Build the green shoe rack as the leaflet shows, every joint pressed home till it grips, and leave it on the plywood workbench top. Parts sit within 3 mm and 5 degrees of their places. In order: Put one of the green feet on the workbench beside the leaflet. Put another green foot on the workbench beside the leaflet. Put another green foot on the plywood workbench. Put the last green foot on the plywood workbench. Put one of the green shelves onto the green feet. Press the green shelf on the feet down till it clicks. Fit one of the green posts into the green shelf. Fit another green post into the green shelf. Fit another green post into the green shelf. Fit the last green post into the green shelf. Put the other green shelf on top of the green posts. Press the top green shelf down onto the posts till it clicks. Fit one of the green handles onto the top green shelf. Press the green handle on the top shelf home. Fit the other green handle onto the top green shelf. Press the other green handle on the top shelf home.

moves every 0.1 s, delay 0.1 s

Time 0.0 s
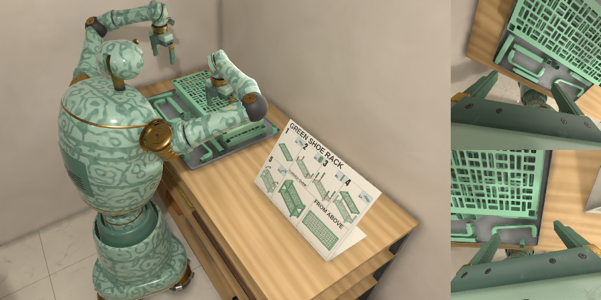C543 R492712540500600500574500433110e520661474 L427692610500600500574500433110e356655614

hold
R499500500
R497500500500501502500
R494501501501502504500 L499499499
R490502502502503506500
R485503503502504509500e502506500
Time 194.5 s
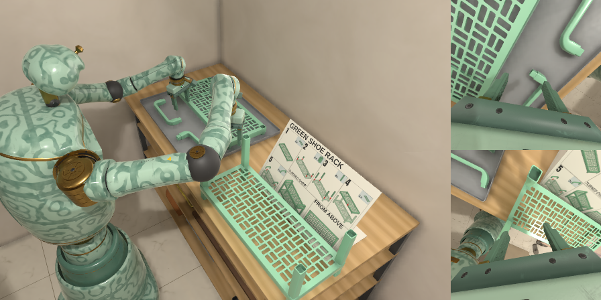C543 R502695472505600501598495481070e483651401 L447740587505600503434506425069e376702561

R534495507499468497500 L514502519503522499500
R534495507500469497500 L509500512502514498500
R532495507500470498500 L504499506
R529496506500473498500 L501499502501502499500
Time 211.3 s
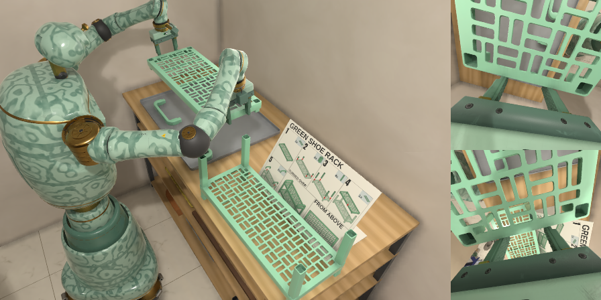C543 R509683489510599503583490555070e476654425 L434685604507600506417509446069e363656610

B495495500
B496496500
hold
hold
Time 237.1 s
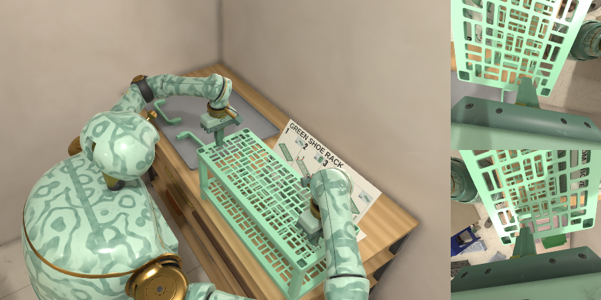C543 R557695375499600501584501554000e545657303 L495697469500600497417498444000e428659498

R536501525 L536500524e527506489
R536501525 L537501524e529507487
R536502524 L536502524502500500500e530505485
R532503522 L532502522
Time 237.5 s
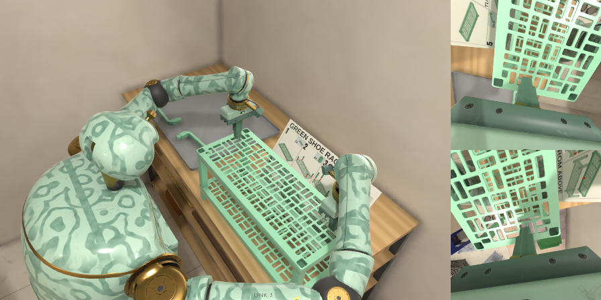C543 R572696386498600500584502554000e548658318 L510697479499600497417498444000e440661494

R527504519 L528503518
R517505512 L517506512
R508508505 L507509505
R502509501500500499500 L502509501
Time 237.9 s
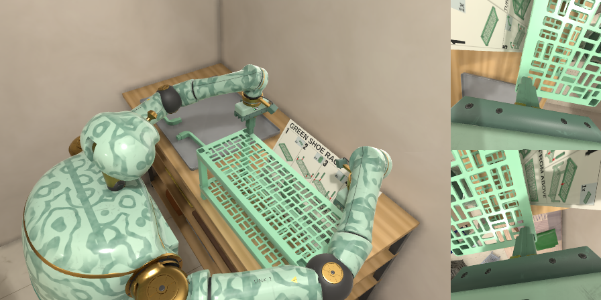C543 R582698392498600500584501554000e548660331 L520699485499600498417498444000e450663488

R500507500 L500508500
R499505500 L500505500
R499504499 L500503500
hold
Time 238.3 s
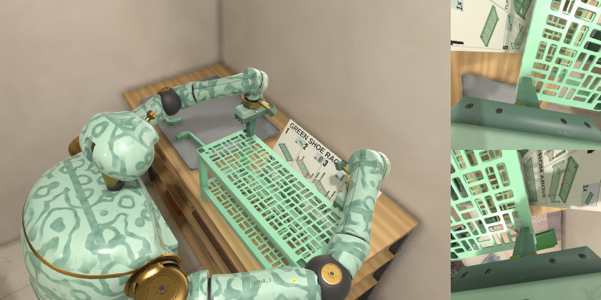C543 R582700393499600500584500554000e548662331 L520702485500600499417499444000e450665488

R500504500
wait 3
R500507500 L500506500
R500510500 L500509500
R499513500 L500512500
R500515500 L500514500
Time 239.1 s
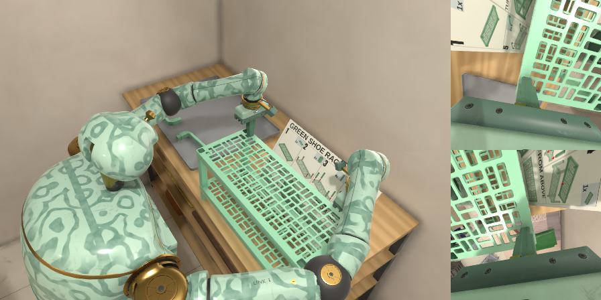C543 R582700393500600500584500554000e548662331 L520702485500600499417500444000e450665488

R500516500 L500516500
R500517500 L500517501
hold
R500518500
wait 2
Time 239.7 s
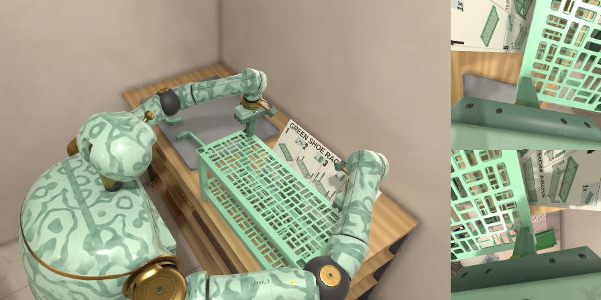C543 R582700392500600501584499554000e548662331 L520702485501600499417500444000e450665488

R501507500 L501507501
R501497500 L501497501
R500488500 L500487501
R498479499 L498479501
R493476496500502500500 L493477503
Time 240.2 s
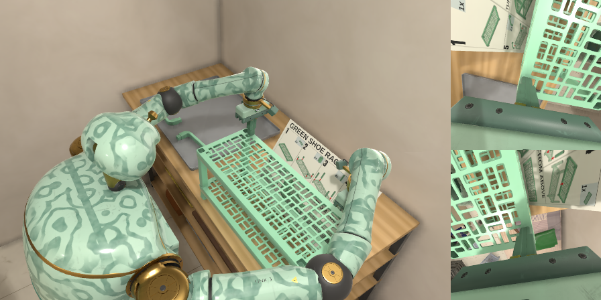C543 R583699393499600500584501554000e548661331 L521700486499600499417499444000e450663488

R489480492500505500500 L489481510
R481484486500511500500 L481488521
R471488480499516500540 L472494529
R462490474499520500540 L465497534500499500500
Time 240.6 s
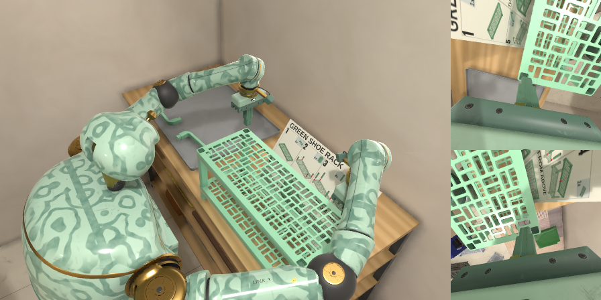C543 R578690389499600500588500547000e547654326 L516692491500600499417499444000e446658490

R457492471499521500540 L463499537500499500530
R459494472499521501514 L463500538500499501500
R464496475499519501500 L462500539499499501500
R473497481500514501500 L462501539500499500500
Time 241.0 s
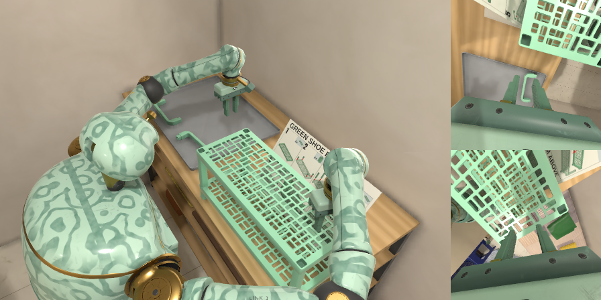C543 R561686378501600500598499519042e545648310 L501691506500600499418499443030e433659497

R482497488500509501500 L463503537500498500500
R491499494 L467511533
L472521529500499501500
L478533523
